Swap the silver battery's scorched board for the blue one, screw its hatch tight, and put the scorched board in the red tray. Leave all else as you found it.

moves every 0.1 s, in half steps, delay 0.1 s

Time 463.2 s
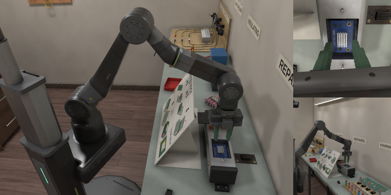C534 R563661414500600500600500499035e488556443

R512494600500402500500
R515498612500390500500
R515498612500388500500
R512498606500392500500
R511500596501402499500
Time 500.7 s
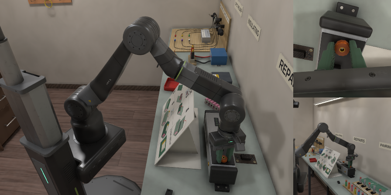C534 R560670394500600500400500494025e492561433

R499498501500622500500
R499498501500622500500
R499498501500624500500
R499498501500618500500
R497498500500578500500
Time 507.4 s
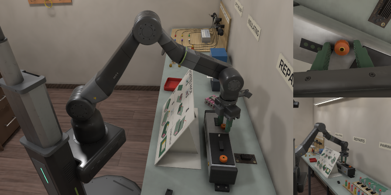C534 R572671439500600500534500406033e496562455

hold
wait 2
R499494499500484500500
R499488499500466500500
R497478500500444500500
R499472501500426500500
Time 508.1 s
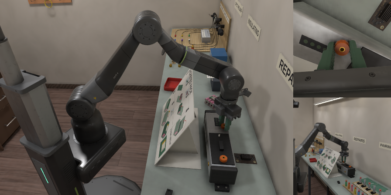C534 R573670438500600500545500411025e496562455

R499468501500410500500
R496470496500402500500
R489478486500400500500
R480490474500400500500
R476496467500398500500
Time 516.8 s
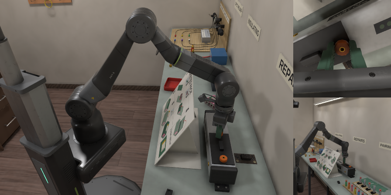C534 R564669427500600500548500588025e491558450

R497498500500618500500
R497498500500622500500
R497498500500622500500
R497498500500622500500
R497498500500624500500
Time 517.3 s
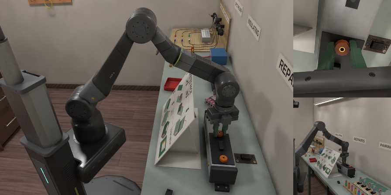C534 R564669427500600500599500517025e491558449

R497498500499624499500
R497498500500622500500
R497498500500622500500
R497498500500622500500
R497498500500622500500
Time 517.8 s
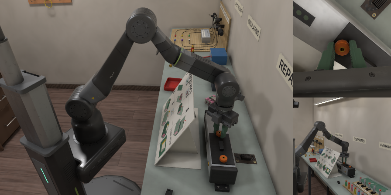C534 R564670427500600500548500412025e491558449

R497498500500622500500
R497498500500624500500
R497498500500624500500
R497498500500622500500
R497498500500622500500
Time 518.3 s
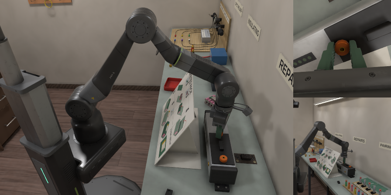C534 R564670427500600500442500419025e491558449

R497498500500622500500
R497498500500622500500
R497498500500624500500
R497498500500624500500
R497498500500622500500
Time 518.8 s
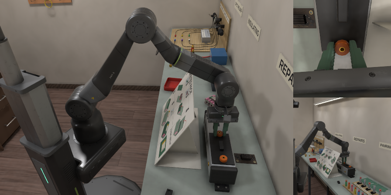C534 R564670426500600500401500517025e491558449

R497498500500622500500
R497498500500614500510
R497498500500572500509
R497498500500528500500
hold
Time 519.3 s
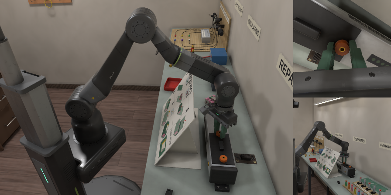C534 R564670427500600500459500591025e491558449

hold
hold
R500500500500492500500
R499500501500450500500
R499498501500404500500
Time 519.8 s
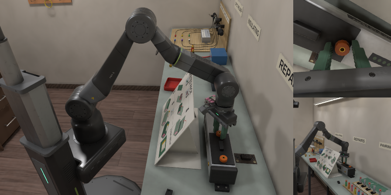C534 R564670426500600500459500591034e491558449

R499498501500382500500
R497498500500378500500
R497500500500378500500
R497498500500378500500
R499498501500378500500
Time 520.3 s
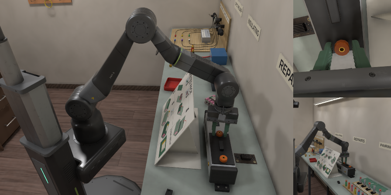C534 R564670426500600500401500515034e491558449

R499498501500378500500
R500498500500378500500
R499498499500378500500
R497500500500378500500
R497500500500376500500
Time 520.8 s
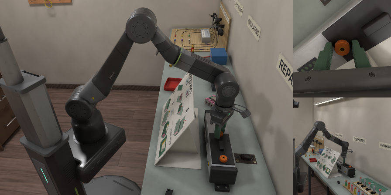C534 R565670426500600500444500417034e491558449

R499498501500376500500
R499498501500378500500
R497498500500378500500
R497498500500378500500
R497498500500378500500
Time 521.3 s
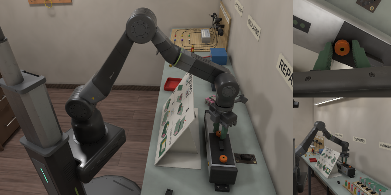C534 R564670427500600500550500414034e491558449

R499498501499378499500
R499500501499378499500
R499498501500378500500
R499498499500378500500
R499498499500386500466
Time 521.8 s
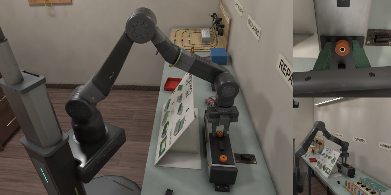C534 R564670427500600500600500507034e491558450

R497500500500426500500
hold
R499498501500496500500
R497498500
hold
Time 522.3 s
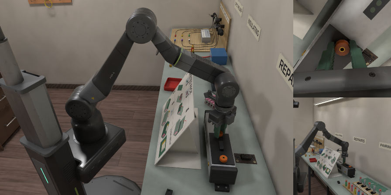C534 R564670427500600500581500558026e492558449

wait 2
R497498500500550500500
R497498500500600500500
R497498500500620500500
R497498500500622500500
R497498500500622500500
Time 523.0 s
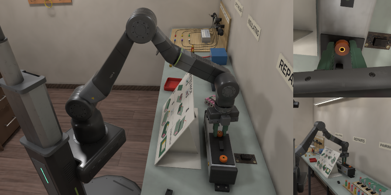C534 R564670427500600500600500494026e492558449

R497498500500622500500
R497498500500622500500
R497498500500624500500
R497498500500624500500
R497498500500622500500
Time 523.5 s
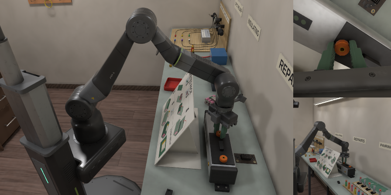C534 R564670427500600500538500407026e491558449

R497498500500622500500
R497498500500622500500
R497498500500622500500
R497498500500622500500
R497498500500624500500
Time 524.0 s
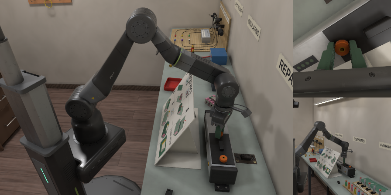C534 R564670427500600500433500425026e491558449

R497498500500624500500
R497498500500622500500
R497498500500622500500
R497498500500622500500
R497498500500622500500
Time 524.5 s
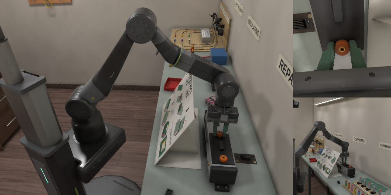C534 R564670427500600500404500528026e491558449

R497498500500622500500
R497498500500614500510
R497498500500574500508
hold
R497498500500504500500
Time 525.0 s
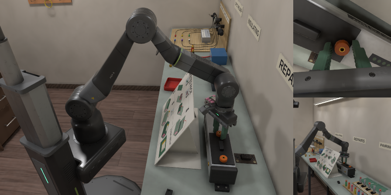C534 R564670426500600500460500592036e491558449

R500498500500492500500
R500498500500450500500
R499498501500406500500
R497498500500382500500
R497498500500378500500
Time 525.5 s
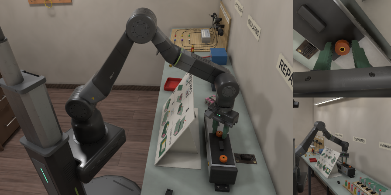C534 R564670427500600500424500565034e492558449

R497500500500378500500
R499500501500378500500
R499498501500378500500
R499498501500376500500
R497498500500376500500
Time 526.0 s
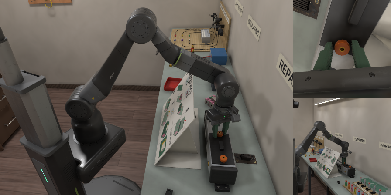C534 R564670427500600500408500460034e491558449

R497498500500378500500
R499498499500378500500
R499500501500378500500
R499500501500378500500
R499498501500378500500
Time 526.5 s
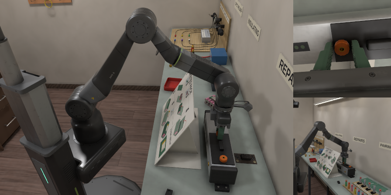C534 R564670427500600500496500400034e491558449

R499498499500378500500
R497498500500378500500
R497498500500378500500
R499498501500376500500
R499498501499376499500
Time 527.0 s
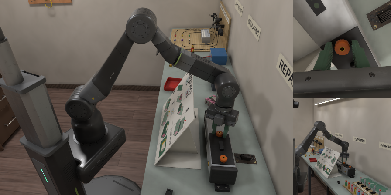C534 R564670426500600500588500453034e492558449

R497500500499378499500
R497498500500378500500
R499498499500386500466
R500498500500428500500
R499498501500472500500
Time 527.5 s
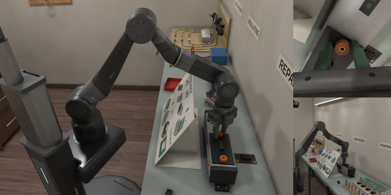C534 R564670426500600500584500554034e492558449

hold
hold
hold
R497500500500508500500
R497500500500550500500
R497500500500596500500
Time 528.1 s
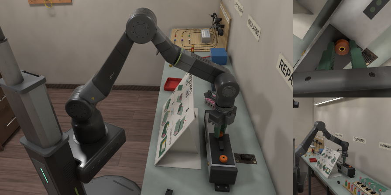C534 R565670426500600500582500557025e492558449

R497500500500618500500
R497500500500622500500
R499500501500622500500
R499500501500622500500
R499500501500622500500
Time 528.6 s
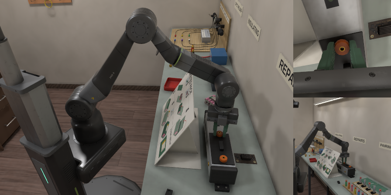C534 R564670426500600500592500462025e492558449

R499500501500624500500
R499500501500624500500
R499500501500622500500
R500500500500622500500
R500500500500622500500
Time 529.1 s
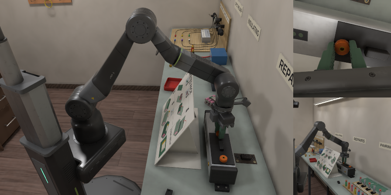C534 R564670427500600500516500401025e492558449

R499500499500622500500
R499500499500624500500
R499500499500624500500
R499500499499622501500
R499500499499622501500
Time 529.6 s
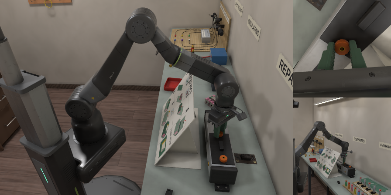C534 R564670427500600500412500452025e491558449

R499500499500622500500
R499500499500622500500
R497500500500624500500
R497500500500624500500
R497500500500614500510
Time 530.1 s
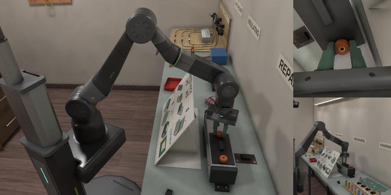C534 R565670427500600500419500558025e492558450

R497500500500572500509
R497500500500528500500
hold
hold
hold
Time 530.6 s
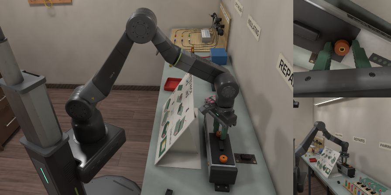C534 R564670427500600500461500592035e492558450

hold
hold
R497498500500450500500
R497498500500400500500
R497498500500380500500
R500498500500378500500
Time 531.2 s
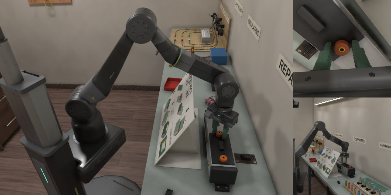C534 R564670427500600500424500565034e492558449

R500498500500378500500
R497498500500378500500
R497498500500378500500
R497498500500376500500
R499500501500376500500
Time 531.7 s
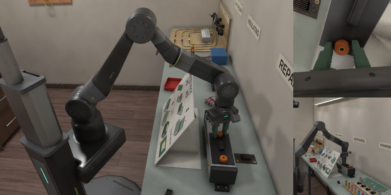C534 R564670426500600500408500460034e491558449

R499500501500378500500
R499498501500378500500
R497498500500378500500
R497498500500378500500
R497498500500378500500
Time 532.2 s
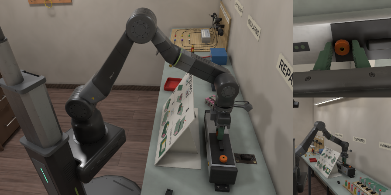C534 R564670426500600500496500400034e492558449

R499498501500378500500
R500500500499378499500
R500500500499376499500
R497498500500376500500
R497498500500378500500
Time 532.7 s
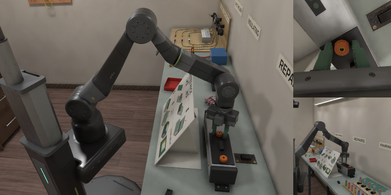C534 R565670426500600500589500454034e492558449

R497498500500378500500
R499498501500378500500
R499498501500378500500
R497500500500378500500
R497500500500386500466
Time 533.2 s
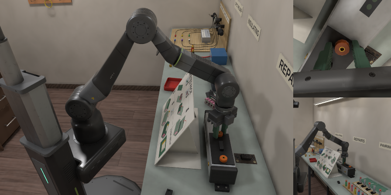C534 R564670427500600500580500559034e492558449

R497498500500426500500
hold
hold
hold
hold
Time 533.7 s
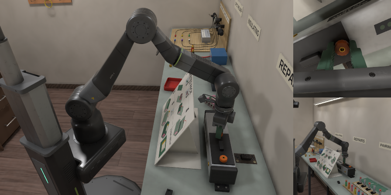C534 R564670427499600500548500588026e492558449

R499498499499508499500
R499498499499550499500
R499498499500594500500
R499500499500618500500
R499500499500622500500
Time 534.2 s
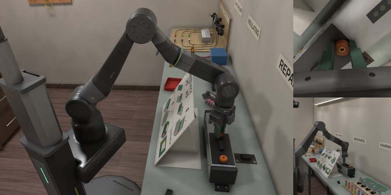C534 R564670427500600500575500566025e492558449

R499500499500624500500
R499500499500624500500
R497500500500624500500
R497498500500622500500
R497498500500622500500
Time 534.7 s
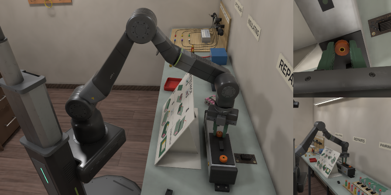C534 R565670427500600500592500462025e492558449

R497500500500622500500
R497500500500624500500
R497500500500624500500
R497500500500622500500
R497500500500622500500
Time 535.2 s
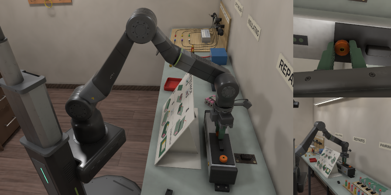C534 R565670427500600500494500400025e492558449

R497500500500622500500
R497500500500622500500
R497500500500622500500
R497500500500624500500
R497500500500624500500
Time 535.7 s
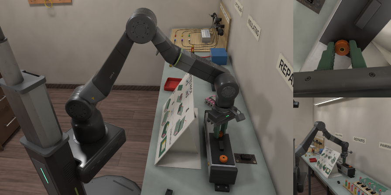C534 R565670426500600500408500462025e492558449

R497500500500622500500
R497500500500622500500
R499498501500624500500
R499500501500624500500
R499500501500614500500
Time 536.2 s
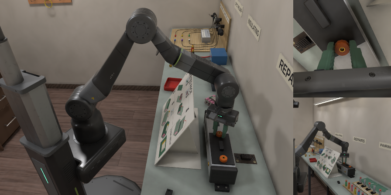C534 R564670426500600500425500566025e492558449

R497500500500574500500
R497498500500532500500
hold
hold
R497498500500532500500
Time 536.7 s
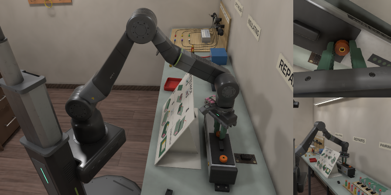C534 R564670426500600500459500591025e492558449

R497498500500556500500
R499498501500544500500
R500498500499518499500
hold
hold
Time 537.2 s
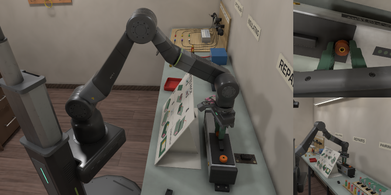C534 R564670427500600500485500599026e492558449

R500498500500502500500
hold
R500498500500502500512
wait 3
R497500500
hold
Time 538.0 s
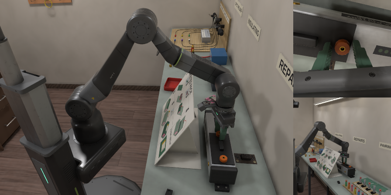C534 R565670426499600500486500599038e492559449

hold
hold
R499472501
R500448500501492499506
R509448497500464497500
R520466492500434500500
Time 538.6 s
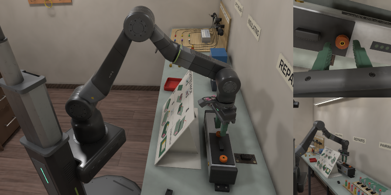C534 R565665426500600500484500599038e490557450

R528484489499416501500
R530496487500408500500
R528498489500406500500
R528498489500406500500
R528498489500406500500
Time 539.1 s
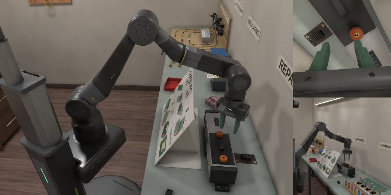C534 R572661423499600500417500555044e493560448

R528500489500406500500
R528500489500406500500
R530498487500406500500
R530498487500406500500
R530498487501406499500
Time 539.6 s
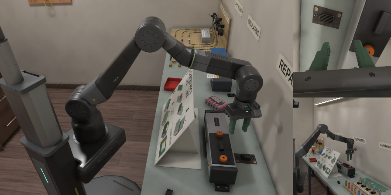C534 R581661420500600500404499473044e499565447

R528498489500406500500
R528500489500406500500
R530508490500408500500
R527520490500414500500
R520546492500432500500
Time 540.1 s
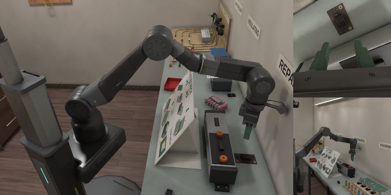C534 R589662417500600500457500410044e505573445

R511570494500454500500
R506572497500476500500
R500558500
R497530500500500497500
R497510500
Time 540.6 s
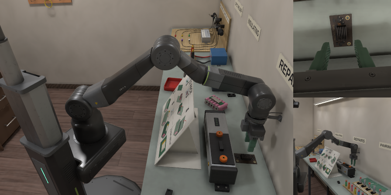C534 R592678416499600500485500401044e511582443

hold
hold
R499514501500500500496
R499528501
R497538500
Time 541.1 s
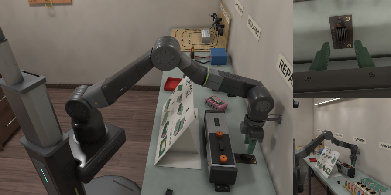C534 R592679416500600500485500401044e512582443

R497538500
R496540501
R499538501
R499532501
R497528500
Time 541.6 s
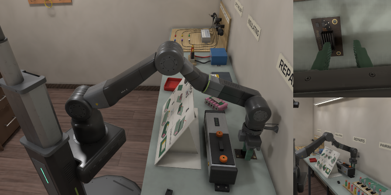C534 R592690416500600500485500401040e514587443

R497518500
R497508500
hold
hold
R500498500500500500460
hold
